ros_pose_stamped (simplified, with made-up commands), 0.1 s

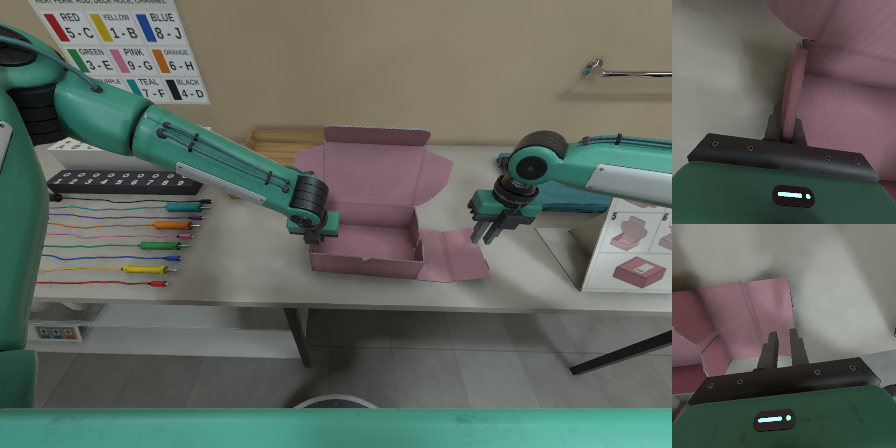R 493 -334 76, 0 1 -100, -9 -100 -1, 18. L 544 44 20, 37 -4 -93, -10 -99 0, 9. Base. Head 0 47. Camera 132 -1 511, 68 0 -73, 0 -100 0
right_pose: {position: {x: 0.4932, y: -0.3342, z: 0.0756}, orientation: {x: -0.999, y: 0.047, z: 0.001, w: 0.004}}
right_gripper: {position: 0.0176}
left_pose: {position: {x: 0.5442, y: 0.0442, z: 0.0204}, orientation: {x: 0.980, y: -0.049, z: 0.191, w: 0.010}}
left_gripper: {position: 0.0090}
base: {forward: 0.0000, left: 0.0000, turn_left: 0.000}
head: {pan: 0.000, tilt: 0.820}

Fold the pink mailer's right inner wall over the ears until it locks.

right_pose: {position: {x: 0.4921, y: -0.3580, z: 0.0665}, orientation: {x: -0.999, y: 0.047, z: 0.002, w: 0.005}}
right_gripper: {position: 0.0000}
left_pose: {position: {x: 0.5452, y: 0.0439, z: 0.0099}, orientation: {x: 0.979, y: -0.050, z: 0.198, w: 0.012}}
left_gripper: {position: 0.0047}
base: {forward: 0.0000, left: -0.0001, turn_left: 0.000}
